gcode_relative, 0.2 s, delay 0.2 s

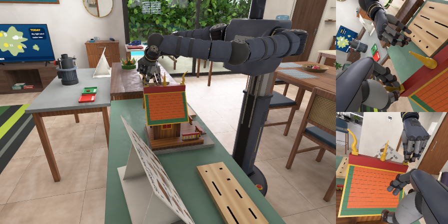R 506 -218 289, -3 50 -87, 67 65 35, 38, tips 15 20 124, 24 73 126, 6 73 125, -10 40 66, -22 39 60. L 637 -106 341, 24 -11 -97, 34 94 -2, 4, tips 15 -35 124, 23 -54 125, 5 -56 125, -10 -43 55, -22 -42 51. Base. Camera 1028 725 632, -47 -76 -44, -85 52 1

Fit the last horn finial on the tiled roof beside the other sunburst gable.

T1 G91 G1 X0.0 Y0.0 Z0.0 A0.0 B0.0 C0.0 S38.1
T2 G91 G1 X0.0 Y0.0 Z0.0 A0.0 B0.0 C0.0 S6.0
T2 M100 (thumb) 0.5 7.9 2.1
T2 M100 (index) -0.1 -2.4 0.1
T2 M100 (middle) 0.1 -7.0 2.5
